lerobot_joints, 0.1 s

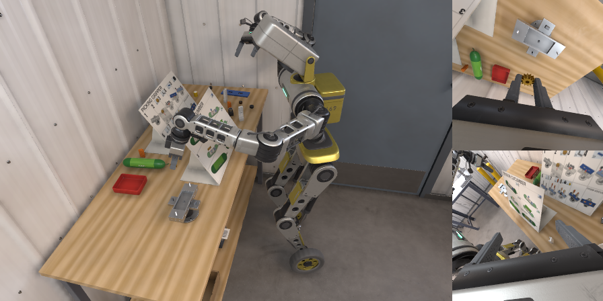R joints 87 126 -49 124 -31 80 -18, 238 -341 1223, 51 59 -62, 58 -77 -26, 110. L joints 103 44 -87 70 -92 85 19, 600 295 1102, 34 -5 -94, 13 99 0, 26. Torso joints 423. Base. Camera 433 1207 1883, -3 -77 -63, -99 9 -7
{"right_j1.pos": 87.5, "right_j2.pos": 126.0, "right_j3.pos": -48.5, "right_j4.pos": 124.0, "right_j5.pos": -30.9, "right_j6.pos": 80.0, "right_j7.pos": -17.7, "right_grip.pos": 100, "left_j1.pos": 102.6, "left_j2.pos": 43.9, "left_j3.pos": -87.3, "left_j4.pos": 70.4, "left_j5.pos": -91.8, "left_j6.pos": 85.0, "left_j7.pos": 19.2, "left_grip.pos": 23, "t1.pos": 423.5, "forward.pos": 0.0, "left.pos": 0.0, "turn_left.pos": 0.0}

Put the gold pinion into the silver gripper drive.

{"right_j1.pos": 87.7, "right_j2.pos": 126.2, "right_j3.pos": -48.7, "right_j4.pos": 123.9, "right_j5.pos": -30.8, "right_j6.pos": 80.2, "right_j7.pos": -17.9, "right_grip.pos": 100, "left_j1.pos": 102.6, "left_j2.pos": 43.9, "left_j3.pos": -87.4, "left_j4.pos": 70.4, "left_j5.pos": -91.8, "left_j6.pos": 85.0, "left_j7.pos": 19.3, "left_grip.pos": 0, "t1.pos": 423.5, "forward.pos": 0.0, "left.pos": 0.0, "turn_left.pos": 2.1}
